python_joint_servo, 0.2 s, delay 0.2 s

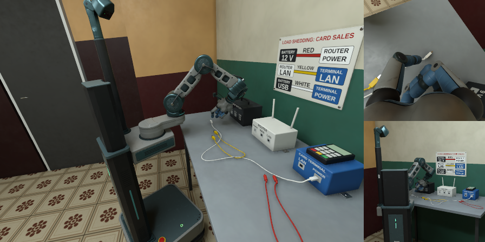R joints 8 36 36 101 -59 65 21, 512 -77 68, -12 62 -78, 95 -16 -28, 15, tips 0 -22 158, -23 0 97, 0 11 157, 15 0 128. Torso joints 547. Base. Camera -264 -824 497, 51 77 -39, 81 -58 -10
arm.servo_j([0.137, 0.623, 0.625, 1.766, -1.026, 1.132, 0.371])
arm.gripper.move(0.015)
arm.move_thumb(0.000, -0.022, 0.158)
arm.move_index(-0.023, 0.000, 0.097)
arm.move_middle(0.000, 0.011, 0.157)
arm.move_ring(0.015, 0.000, 0.128)
torso.move(0.547)
base.move(0.000, 0.000, 0.000)

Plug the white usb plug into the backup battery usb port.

arm.servo_j([0.184, 0.473, 0.805, 1.607, -1.287, 1.120, 0.623])
arm.move_thumb(0.000, -0.023, 0.158)
arm.move_index(-0.023, 0.000, 0.099)
arm.move_ring(0.018, 0.000, 0.125)
